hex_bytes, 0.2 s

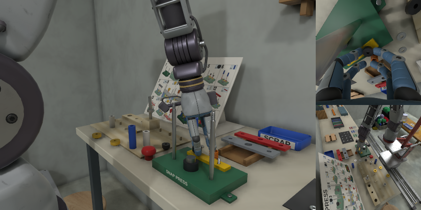R 112 234 539, 20 98 -3, 3 2 100, 20, tips 18 -18 146, 18 18 146, -18 12 145, -18 -12 145. Camera 1104, -1 22 97, 100 2 0

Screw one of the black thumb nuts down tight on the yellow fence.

800800800800800800FAA80089D7BA80073278C8007387918008C9795
